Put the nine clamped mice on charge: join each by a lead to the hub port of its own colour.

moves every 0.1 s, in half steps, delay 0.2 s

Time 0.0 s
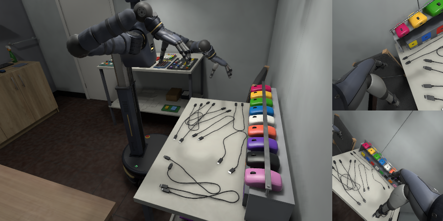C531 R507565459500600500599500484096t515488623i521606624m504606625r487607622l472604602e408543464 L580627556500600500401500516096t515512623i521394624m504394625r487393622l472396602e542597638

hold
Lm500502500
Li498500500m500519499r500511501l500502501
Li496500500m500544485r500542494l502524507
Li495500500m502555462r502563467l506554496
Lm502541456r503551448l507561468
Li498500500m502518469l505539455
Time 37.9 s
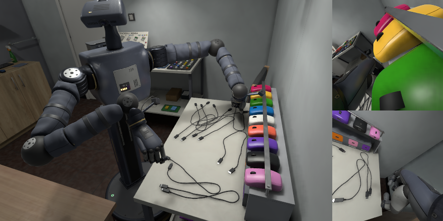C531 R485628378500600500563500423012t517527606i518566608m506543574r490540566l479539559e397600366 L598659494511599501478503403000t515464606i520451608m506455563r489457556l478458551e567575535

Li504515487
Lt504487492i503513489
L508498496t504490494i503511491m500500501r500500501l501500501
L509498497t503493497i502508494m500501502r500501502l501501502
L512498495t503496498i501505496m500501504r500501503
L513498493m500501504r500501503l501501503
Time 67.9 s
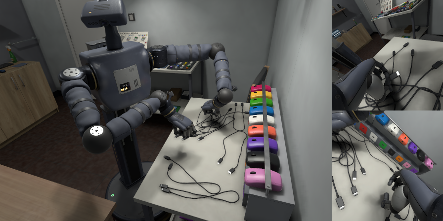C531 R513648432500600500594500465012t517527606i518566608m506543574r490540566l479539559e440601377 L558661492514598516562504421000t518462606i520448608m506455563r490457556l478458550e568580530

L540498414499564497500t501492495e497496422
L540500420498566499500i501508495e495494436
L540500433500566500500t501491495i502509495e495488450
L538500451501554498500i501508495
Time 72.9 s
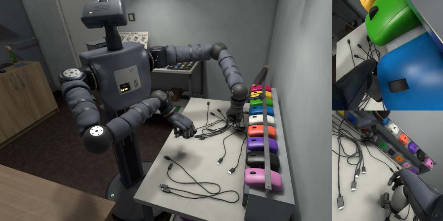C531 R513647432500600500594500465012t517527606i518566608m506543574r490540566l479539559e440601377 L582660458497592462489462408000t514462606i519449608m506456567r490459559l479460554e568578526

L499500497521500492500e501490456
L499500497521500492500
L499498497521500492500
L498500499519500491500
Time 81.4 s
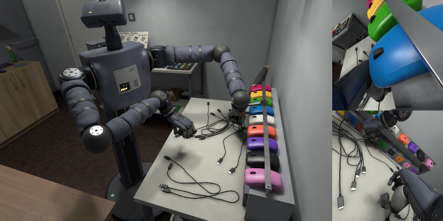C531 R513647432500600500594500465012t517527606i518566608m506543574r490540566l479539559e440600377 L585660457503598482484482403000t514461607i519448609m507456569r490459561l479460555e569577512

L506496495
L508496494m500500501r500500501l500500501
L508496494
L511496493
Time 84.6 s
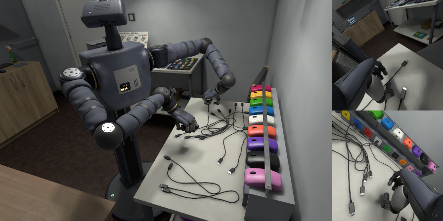C531 R516647441500600500594500465012t517527606i518566608m506543574r490540566l479539559e447602382 L559656520508598516588501453011t517472606i517434608m506456574r490460566l479461560e556578562

L494500527504482501500
L498500508
hold
hold
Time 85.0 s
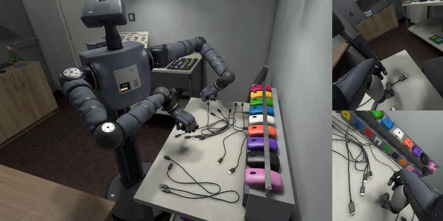C531 R516647441500600500594500465012t517527606i518566608m506543574r490540566l479539559e447602382 L557656530502598521596503473011t517472606i517434608m506456574r490460566l479461560e548578572

L503518516500490500500
L507536532500480500500
L507548530500484500500
L505548516500492500500
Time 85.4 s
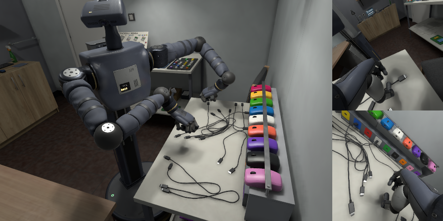C531 R516648441500600500594500465012t517527606i518566608m506543574r490540566l479539559e447602382 L557659532501598521598504478011t517472606i517434608m506456574r490460566l479461560e548578572

L501536504500496500500
L500522500
L498518499
L498516499
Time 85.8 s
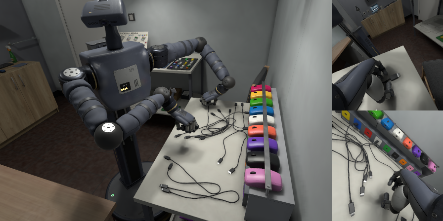C531 R516648441500600500594500465012t517527606i518566608m506543574r490540566l479539559e447602382 L558668535499598521599504485011t517472606i517434608m506456574r490460566l479461560e549578571

L500514500
L499512502
hold
Lt498501503
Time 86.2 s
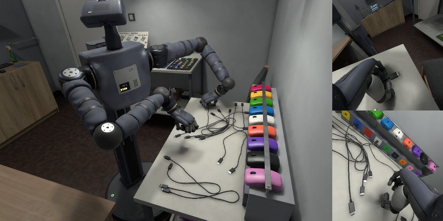C531 R516647441500600500594500465012t517527606i518566608m506543574r490540566l479539559e447602382 L558669535500598521599503484011t519471605i517435607m506456574r490460566l479461560e550578570

Lt498497503i500504501
Lt498496502
Li501505500
Lt499497501i501505500
hold
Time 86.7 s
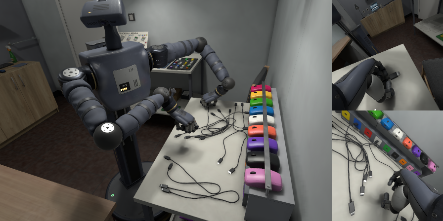C531 R516648441500600500594500465012t517527606i518566608m506543574r490540566l479539559e447602382 L558669535501598521599503484007t519469605i518438608m506456574r490460566l479461560e549578570

Lt499498502i500504501
Lt499498502i500504501
Lt499498502i500504501
Lt499498502i500504501
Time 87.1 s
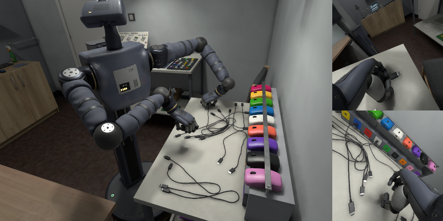C531 R516647441500600500594500465012t517527606i518566608m506543574r490540566l479539559e447602382 L558669535500598521599503484002t519466605i519442607m506456574r490460566l479461560e549578570

Lt499497502i500504501
Li500504501
Lt499497501
Lt499499500i500502499
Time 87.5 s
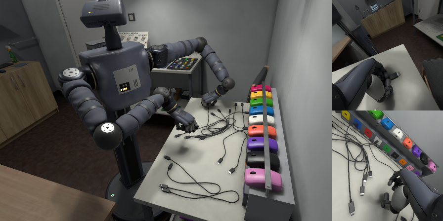C531 R516647441500600500594500465012t517527606i518566608m506543574r490540566l479539559e447602382 L558669535500598521599503484000t518463605i519447607m506456574r490460566l479461560e549578570

Lt500498499i501503498m500500499r500500499l500500499
Li501504498m500500498r500500498l500500498
Lm500500497r500500497
Lt499497500l500500498
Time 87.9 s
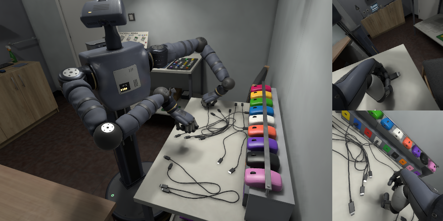C531 R516647441500600500594500465012t517527606i518566608m506543574r490540566l479539559e447602382 L558670535500598521599503484000t519463604i519448607m506456573r490460565l479461559e549578570

hold
Lt499496499i500505498m500500498r500499498l500500498
hold
Lt500494499i501506498m500500498l500499499
hold
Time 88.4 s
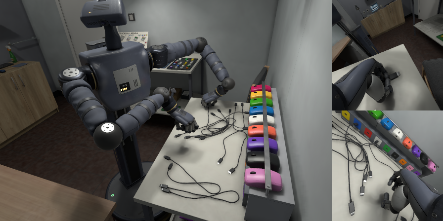C531 R516647441500600500594500465012t517527606i518566608m506543574r490540566l479539559e447602382 L558670535500598521599503484000t518463604i519448606m506456570r490459562l479461556e549578570

Lt500493498i501507497m500500499r499500499l500499499
hold
Lt500492497i501508496m500500499r500500498
hold
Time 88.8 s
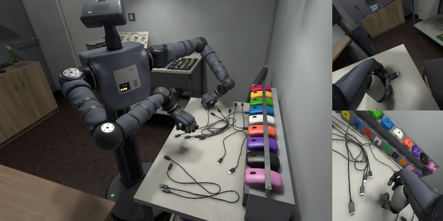C531 R516647441500600500594500465012t517527606i518566608m506543574r490540566l479539559e447602382 L558670535500598521599503484000t518463605i519448607m506456569r490459561l478460555e549578570

Lt500491496i501509495m500500498l501500499
hold
Lt500494498i497505497
L500496500t501497500i500504499m500500501
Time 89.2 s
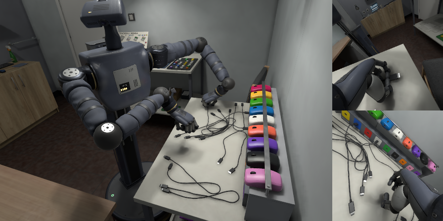C531 R516647441500600500594500465012t517527606i518566608m506543574r490540566l479539559e447602382 L558670535500598521599503484000t518462604i522449607m506456567r490459559l478459554e549578570

L499480497
L496462480500514500500t501494498i501505497r500500501l500500501
L489450455500528500500t501492497i501506496
L485452428500542500500t501492496i501507496m500500498r500499499l500500499
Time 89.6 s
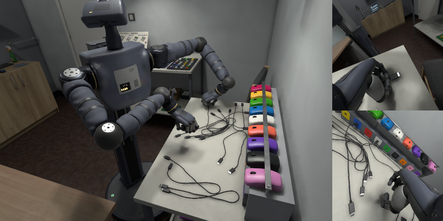C531 R517648441500600500594500465012t517527606i518566608m506543574r490540566l479539559e447602382 L558667535500598521599504483000t517463606i520449607m506456567r490459559l479459554e549578571

L481464412502552501500t501491496m500500497r500499498l500499498
Re500500500 L484476405502558501500t501491495i500508495r499499497e558496409
L486482403500560500500i500508495m500499498l500499498
L498484405500564500500t502489494i501510494m500499498r500499498
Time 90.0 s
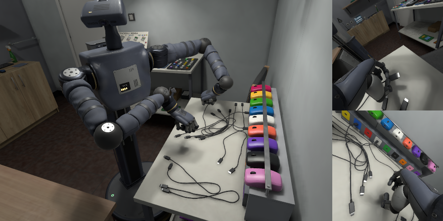C531 R516647441500600500594500465012t517527606i518566608m506543574r490540566l479539559e447602382 L555658519507598520587504451000t517462606i521449608m506456565r490458558l478459553e554579564

L508490406500566500500i502510493
L531498413500568500500
L551508424500568500500t502491496i502508495
L567516439498566499500t502490495
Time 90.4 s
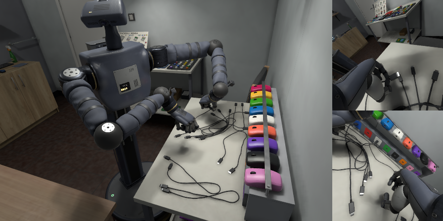C531 R516647441500600500594500465012t517527606i518566608m506543574r490540566l479539559e447602382 L556655498516598514554504416000t516462606i519449608m506455563r490457556l478458552e566577540

L578518451498562499500t502489494i502510493e506494456
L580518458498562499500t503487492i503512491e504490466
L579516462499562497500t503485491i503514490
L565512472499548497500t503484490
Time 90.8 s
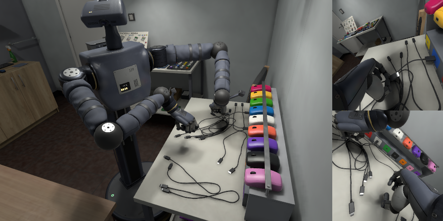C531 R516647441500600500594500465012t517527606i518566608m506543574r490540566l479539559e447602382 L571658484520598505508504400000t516462606i519449608m506455563r490457556l478458551e568577525

L547504483498532499500i503515489
L527500494500516500500t503483489
Lt503485491i503514490
L502500501t503489494i502510493m500500499r499500499l500500499
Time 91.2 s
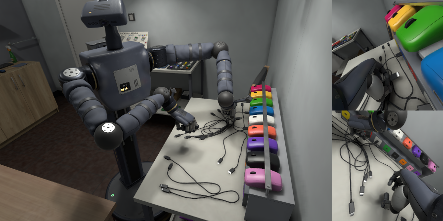C531 R516647441500600500594500465012t517527606i518566608m506543574r490540566l479539559e447602382 L584660479521598498476503403000t516462607i519449608m506455563r490457556l478458551e569576522

L500500500499500497500t502491495i501508494
hold
hold
hold
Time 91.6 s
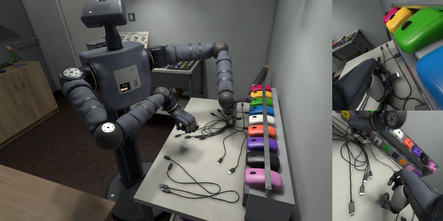C531 R516647441500600500594500465012t517527606i518566608m506543574r490540566l479539559e447602382 L584660478522598498475503403000t517462607i521449608m506455562r490457556l478458551e569576522

hold
hold
hold
hold
hold
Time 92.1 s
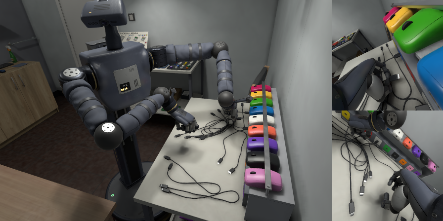C531 R516647441500600500594500465012t517527606i518566608m506543574r490540566l479539559e447602382 L584660479522598498475503403000t517462607i522450608m506455562r490457555l478458551e569576522

hold
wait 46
R507500519 L505500497498496506500
R514500536 L512502495497492510500
R515500545 L516506497497492510500
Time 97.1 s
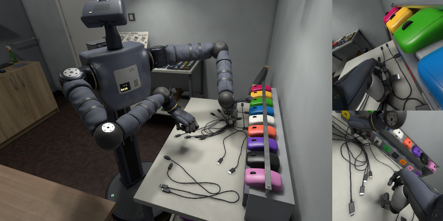C531 R516648441500600500594500465012t517527606i518566608m506543574r490540566l479539559e447602382 L584660479522598498475503403000t517462607i522450608m506455562r490457555l478458551e569576522

R515500540 L513506498497492510500
R509500524 L512504495498492508500
R502500507 L512502495498492508500
L512502495497490510500
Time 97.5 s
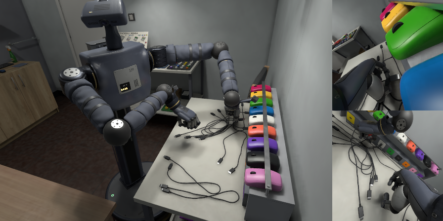C531 R520648449500600500594500465012t517527606i518566608m506543574r490540566l479539559e454603388 L587661478515599497481500402000t517462607i522450608m506455562r490457555l478458551e569576522

L514504496497492510500
hold
L503500499499498502500
hold
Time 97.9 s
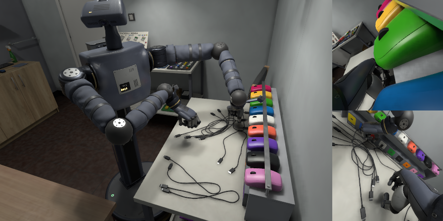C531 R520648450500600500594500465012t517527606i518566608m506543574r490540566l479539559e455603389 L590662477509600495488497401000t517462607i522450608m506455562r490457555l478458551e569577522

hold
hold
hold
hold
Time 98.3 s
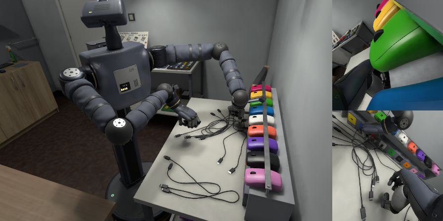C531 R520648450500600500594500465012t517527606i518566608m506543574r490540566l479539559e454603389 L590662477508600495488496401000t517462607i522450608m506455562r490457555l478458551e569577521

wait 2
L502500501501500498500
L504502499
hold
L503502499
L503500499
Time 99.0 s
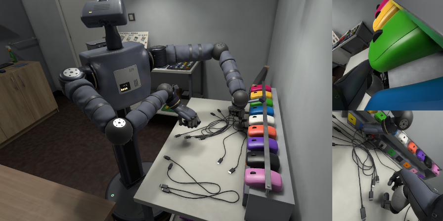C531 R520648450500600500594500465012t517527606i518566608m506543574r490540566l479539559e454603389 L591662477508600496488497401000t517462607i522450608m506455562r490457555l478458551e569577521

L503498499
L503498497
L505500497
L505500497t502490495i499509494
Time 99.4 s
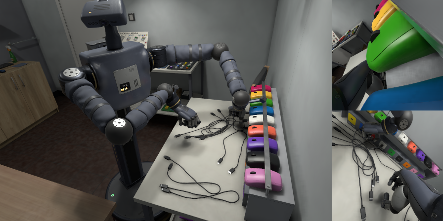C531 R520648450500600500594500465012t517527606i518566608m506543574r490540566l479539559e454603389 L591662476508600496488497401000t517462607i522450608m506455562r490457555l478458551e569577521

L508498496t503488493i500510493
Lt503487492i501512491
Lt504485491i502514490
Lt504488493i503511492m500500501r500500501l501500501
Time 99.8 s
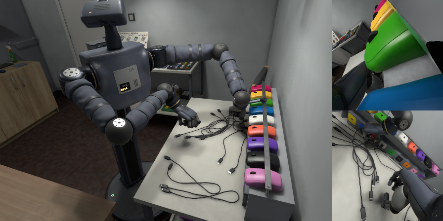C531 R520648450500600500594500465012t517527606i518566608m506543574r490540566l479539559e454603389 L592663476508600496488497401000t516462607i520449608m506455562r490457555l478458551e569577520

R502500501 Lt503491495i502509494m500500502r500500502l501501502
Lt503494497i501506496m500501504r500501503l501501503
L504496499501500498500t503495498i501505497m500501505r500501504l501501503
L505492497m500501505l501501503
